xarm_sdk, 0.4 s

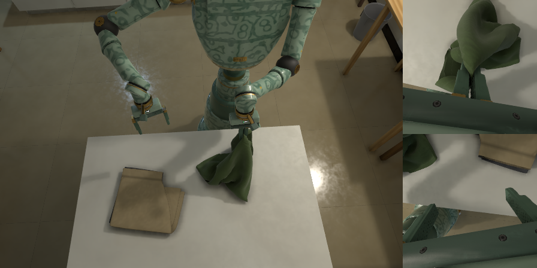R 426 -375 261, 26 10 -96, 34 -94 -1, 110. L 474 -7 228, 31 2 -95, 8 -100 0, 5. Base. Camera 965 -146 1246, -45 -3 -89, 2 100 -4
right.set_servo_cartesian([426.3, -374.5, 260.9, -179.3, -16.0, 19.6])
right.set_gripper_position(850)
left.set_servo_cartesian([473.8, -6.9, 228.2, 179.8, -18.4, 4.8])
left.set_gripper_position(39)
base.move(0.0, 0.0, 0.0)

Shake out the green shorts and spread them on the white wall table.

right.set_servo_cartesian([427.9, -367.3, 311.0, -178.4, -25.0, 30.4])
right.set_gripper_position(804)
left.set_servo_cartesian([481.1, -0.3, 323.3, 180.2, -18.7, 4.2])
left.set_gripper_position(0)
base.move(0.0, 0.2, 0.0)
